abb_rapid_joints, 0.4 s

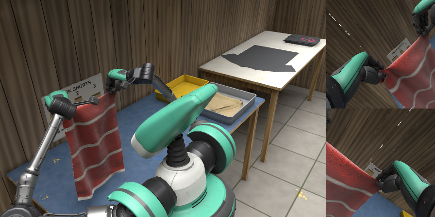R joints 94 34 -35 118 45 -105 45, 495 -120 500, 52 5 -85, 85 10 52, 1, tips 14 36 125, 22 51 126, 2 53 127, -13 47 122, -28 49 110. L joints 106 51 -50 115 71 -77 39, 495 103 505, 48 -22 -85, -77 36 -53, 0, tips 17 -37 124, 22 -52 126, 2 -50 126, -12 -47 122, -28 -49 109. Torso joints 236. Base. Camera -384 581 1035, 56 -67 -50, -77 -63 -3
T_ROB_R: MoveAbsJ [94.2,34.2,-34.9,118.1,44.9,-104.6,44.6], vmax, fine, tool0;
T_ROB_R: g_MoveTo 0.8;
T_ROB_R: Set_thumb [14.4,35.8,124.7];
T_ROB_R: Set_index [21.7,50.7,125.8];
T_ROB_R: Set_middle [1.7,52.6,126.7];
T_ROB_R: Set_ring [-12.8,46.9,121.7];
T_ROB_R: Set_little [-28.1,49.2,109.5];
T_ROB_L: MoveAbsJ [105.8,50.9,-49.6,115.2,70.9,-76.5,39.1], vmax, fine, tool0;
T_ROB_L: g_MoveTo 0.0;
T_ROB_L: Set_thumb [16.8,-37.4,124.0];
T_ROB_L: Set_index [22.4,-52.4,126.3];
T_ROB_L: Set_middle [1.5,-49.6,125.9];
T_ROB_L: Set_ring [-12.2,-46.9,121.8];
T_ROB_L: Set_little [-28.1,-49.2,108.8];
Set_torso [236.3];
Set_base [0.0,0.0,0.0];

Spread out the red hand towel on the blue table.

T_ROB_R: MoveAbsJ [94.0,34.4,-34.8,118.2,44.8,-104.4,44.6], vmax, fine, tool0;
T_ROB_R: g_MoveTo 0.0;
T_ROB_R: Set_thumb [20.5,77.9,101.5];
T_ROB_R: Set_index [17.9,25.8,112.7];
T_ROB_R: Set_middle [5.1,38.1,119.0];
T_ROB_R: Set_ring [-12.7,46.8,121.7];
T_ROB_R: Set_little [-28.0,49.2,109.5];
T_ROB_L: MoveAbsJ [105.7,51.0,-49.5,115.2,70.8,-76.5,39.1], vmax, fine, tool0;
T_ROB_L: Set_thumb [20.3,-76.0,102.2];
T_ROB_L: Set_index [17.8,-25.6,112.4];
T_ROB_L: Set_middle [5.5,-37.1,119.0];
T_ROB_L: Set_ring [-12.2,-47.0,121.8];
T_ROB_L: Set_little [-28.0,-49.2,108.8];
Set_base [0.1,-0.1,0.0];
